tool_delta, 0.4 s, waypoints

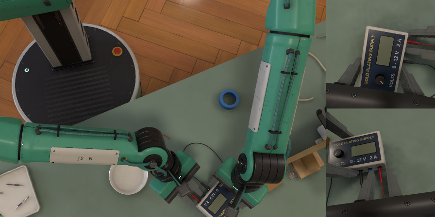R 87 870 61, 51 75 -41, -66 4 -75, 22. L 167 865 66, -17 97 -19, -74 0 67, 70. Camera 901, 1 95 32, 100 -1 0

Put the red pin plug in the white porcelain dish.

R501500503500500502500 L500500500500499499490
